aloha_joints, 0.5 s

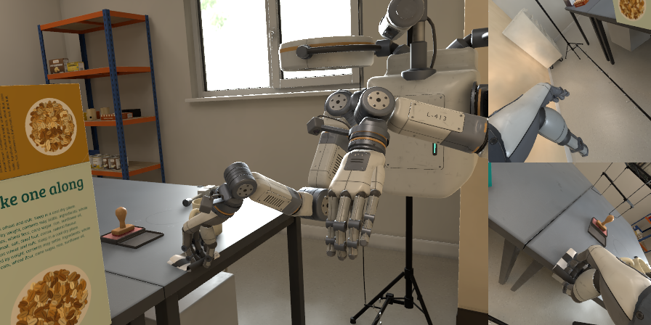R joints 30 4 15 89 -41 -101 57, 458 -388 754, 0 -3 -100, 5 -100 3, 15, tips 14 33 124, 21 63 125, 4 63 124, -12 59 122, -28 61 110. L joints 77 13 -68 87 41 -93 63, 531 -16 891, 0 0 -100, -100 0 0, 96, tips 15 12 123, 21 -106 124, 4 -106 125, -13 -107 122, -28 -104 102. Torso joints 462. Camera 1153 202 1136, -82 -54 -17, -54 84 -7
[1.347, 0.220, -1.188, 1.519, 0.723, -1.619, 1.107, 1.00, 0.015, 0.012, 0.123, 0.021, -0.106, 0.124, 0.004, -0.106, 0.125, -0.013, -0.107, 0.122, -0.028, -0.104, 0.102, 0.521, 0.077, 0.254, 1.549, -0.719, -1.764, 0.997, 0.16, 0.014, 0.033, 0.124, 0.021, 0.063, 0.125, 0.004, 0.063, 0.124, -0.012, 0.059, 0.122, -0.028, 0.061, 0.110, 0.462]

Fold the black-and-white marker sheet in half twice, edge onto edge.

[1.348, 0.219, -1.188, 1.518, 0.723, -1.619, 1.106, 1.00, 0.015, 0.012, 0.123, 0.021, -0.106, 0.124, 0.004, -0.106, 0.125, -0.013, -0.107, 0.122, -0.028, -0.104, 0.102, 0.549, 0.132, 0.322, 1.504, -0.654, -1.737, 0.947, 0.01, 0.015, 0.036, 0.124, 0.021, 0.060, 0.125, 0.004, 0.064, 0.124, -0.012, 0.058, 0.122, -0.028, 0.060, 0.110, 0.462]
